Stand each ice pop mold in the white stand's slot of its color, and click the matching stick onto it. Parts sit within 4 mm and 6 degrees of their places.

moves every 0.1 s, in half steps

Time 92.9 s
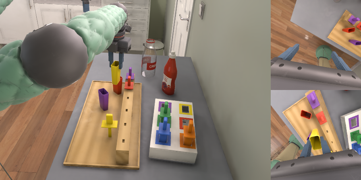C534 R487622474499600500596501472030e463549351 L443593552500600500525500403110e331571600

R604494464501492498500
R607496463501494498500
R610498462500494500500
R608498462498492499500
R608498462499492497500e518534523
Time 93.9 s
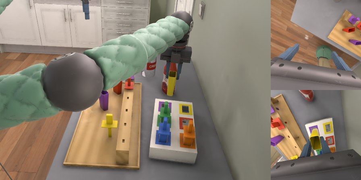C534 R544624457499600500599501484030e469564353 L443593552500600500525500403110e331571600

R595532466
R577544473499496497500
R551546479
R523538490
R505522496
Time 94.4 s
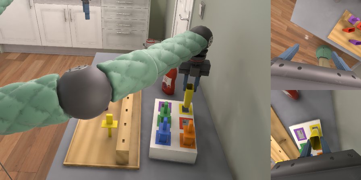C534 R559634453500600500599500487030e472574358 L443593552500600500525500403110e331571600

R498510499
hold
R498498499
hold
hold
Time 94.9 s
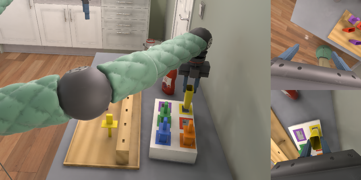C534 R559635453500600500599500487030e473575359 L443593552500600500525500403110e331571600

R497504496
R497514496
R497532496
R498546499
R498558499
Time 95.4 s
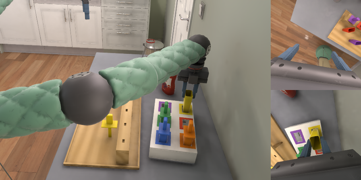C534 R560643453500600500599500487030e474578358 L443593552500600500525500403110e331571600

R496562498
R497548496
R497526496
R497508496
hold
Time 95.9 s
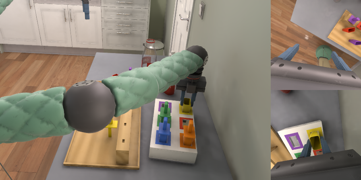C534 R559652453500600500599500487030e475583358 L443593552500600500525500403110e331571600

hold
hold
R499500497499500502512
hold
R497500496500500500500
R496498498
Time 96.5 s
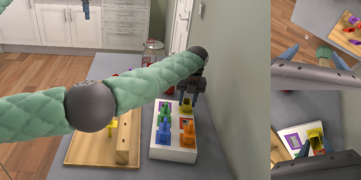C534 R559653453499600499599500487042e475583358 L443593552500600500525500403110e331571600

R496492498
R497482496e501504528
R497464496e500496527
R493436496500502500500e495484522
R483416493500508500500e492472511
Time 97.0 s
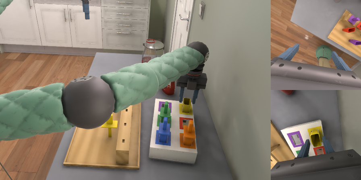C534 R559648453500600499599500487042e474579358 L443593552500600500525500403110e331571600

R462412482500518500500
R443428475500528500487
R434448470502536501500
R435468473502538501500
R437480474500538500500
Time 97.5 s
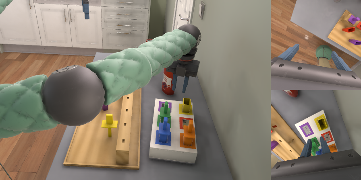C534 R546631448500600500593500462029e470567345 L443593552500600500525500403110e331571600

R436486476500538500500e487476468
R435490473500538500500
R435492473500538500500
R433494472499538502500
R435496473501538503500
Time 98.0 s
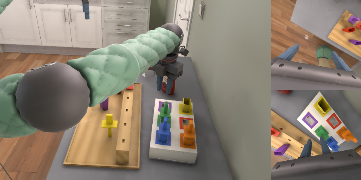C534 R530629441500600500575499434029e465559332 L443593552500600500525500403110e331571600

R435496473502540501500
R435496473500538500500e484480474
R433496472500538500500e483478476
R434496475500538500500e484482478
R435498473499538502500e485486476
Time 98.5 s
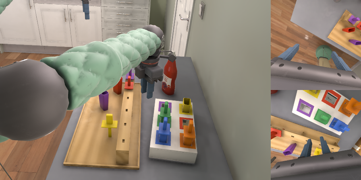C534 R514629435501600500548500412029e459552321 L443593552500600500525500403110e331571600

R435498473499538502500e486486479
R437500474502538501500e485486476
R435502473502538501500e484486478
R432506471500538500500e484486478
R427508471500536500500e482486477
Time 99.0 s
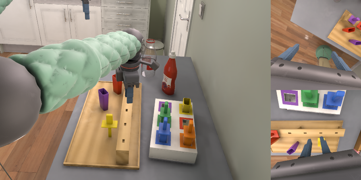C534 R497630428500600500515500401029e453546312 L443593552500600500525500403110e331571600

R424520469499530502500e485492476
R422530468499524502500e487498477
R443534475500514500500e498506487
R469530486500506500500
R488522494
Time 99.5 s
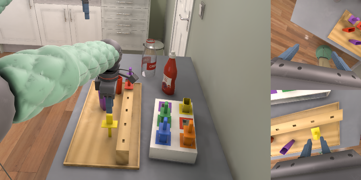C534 R482637422501600500497500400029e449544305 L443593552500600500525500403110e331571600

R496512498
hold
hold
hold
R497496496
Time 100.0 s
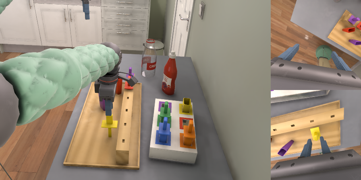C534 R482639422500600500497500400029e449545305 L443593552500600500525500403110e331571600

R497500496
R499512497
R499526497
R499544497502500501500
R497556496
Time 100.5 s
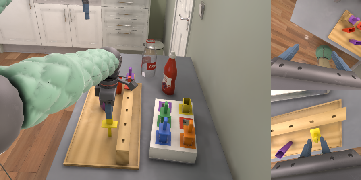C534 R482644422500600500497500400029e451547306 L443593552500600500525500403110e331571600

R497552496e522524518
R498532499500500500480
R498514499
hold
R499502497
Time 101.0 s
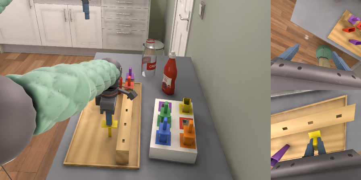C534 R482652422499600500497500400012e453550307 L443593552500600500525500403110e331571600

hold
R499502497500500500496
hold
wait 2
R499488497
R499470497
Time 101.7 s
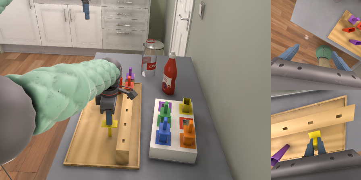C534 R482651422499600500497500400012e453550307 L443593552500600500525500403110e331571600

R503436499501496498500
R506414501500490500500
R520404506500480500500e492482507
R533414510500470500500e500488518
R544428516500464500500
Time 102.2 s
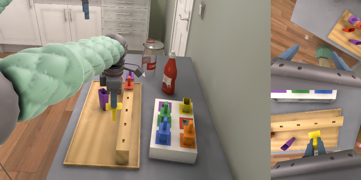C534 R487630424500600500514500401012e450545306 L443593552500600500525500403110e331571600

R550446517500462500500
R553462519500462500500
R558470519500462500500
R560478520501464498500
R561482521501464498500e531520545
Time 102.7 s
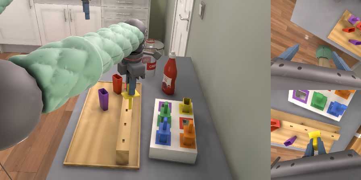C534 R502622430499600500546500411012e454548312 L443593552500600500525500403110e331571600

R562488523501462498500e532522551
R564492524500462500500e533526553
R563498522500462500500e533532553
R565498523501462498500e532532555
R563498522501462498500e532532555
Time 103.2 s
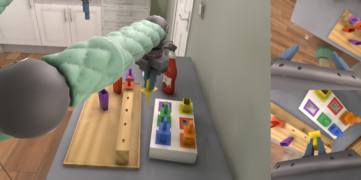C534 R519621437499600500573500432012e460553323 L443593552500600500525500403110e331571600

R563496522501462498500e530532559
R563496522500462500500
R563498522500464500500
R563498522501464498500
R565498523501462498500
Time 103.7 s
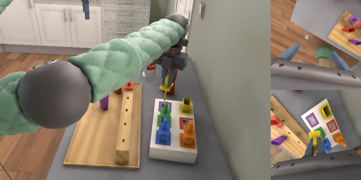C534 R536621443499600500591501459012e466559335 L443593552500600500525500403110e331571600

R567500523501462498500
R572502526501464498500
R580506528501470498500e524542601
R580510528500478500500
R565512523501486498500
